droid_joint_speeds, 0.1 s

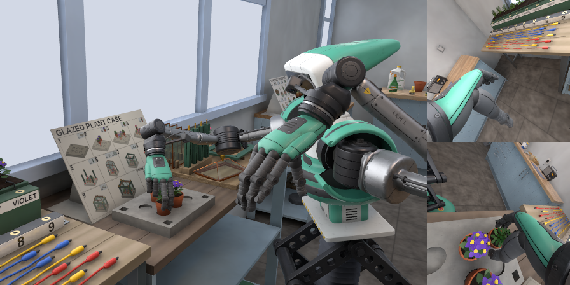R joints 77 19 -57 74 94 -88 -59, 524 2 68, 0 0 -100, -30 95 0, 55, tips 15 12 125, 25 81 126, 6 81 126, -10 43 57, -22 42 52. L joints 98 117 -46 122 95 -95 31, 300 484 302, 0 0 -100, -91 -42 0, 96, tips 15 12 123, 21 -106 124, 4 -106 125, -13 -107 122, -28 -104 102. Torso joints 220. Base. Camera 426 1081 550, -4 -96 -26, -100 3 5

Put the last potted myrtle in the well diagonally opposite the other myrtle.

[0.00, 0.00, 0.00, 0.00, 0.00, 0.00, 0.00, 0.39, 0.000, 0.000, 0.000, 0.000, 0.000, 0.000, 0.000, 0.000, 0.000, 0.000, -0.011, 0.038, -0.001, -0.010, 0.018, 0.00, 0.00, 0.00, 0.00, 0.00, 0.00, 0.00, 0.00, 0.000, 0.000, 0.000, 0.000, 0.000, 0.000, 0.000, 0.000, 0.000, 0.000, 0.000, 0.000, 0.000, 0.000, 0.000, 0.000, 0.000, 0.000, 0.00]
